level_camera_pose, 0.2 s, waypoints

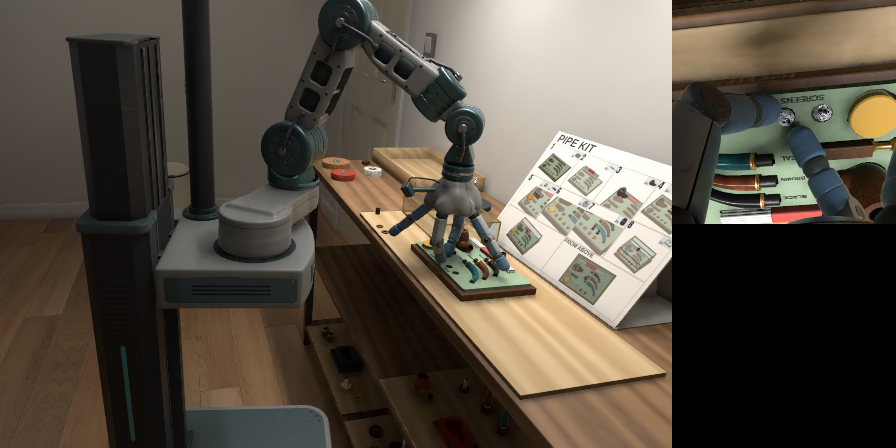R 250 424 941, 0 100 0, 58 0 82, 14, tips 0 -16 157, 120 0 142, 0 17 157, -121 0 141. Base. Camera 474, 2 37 93, 100 -6 0
R562606485500600500558500582014t500500500i500500500m500500500r500500500 B500500500

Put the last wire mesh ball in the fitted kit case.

R562606485500600500558500582021t500497501m500504501r499500500
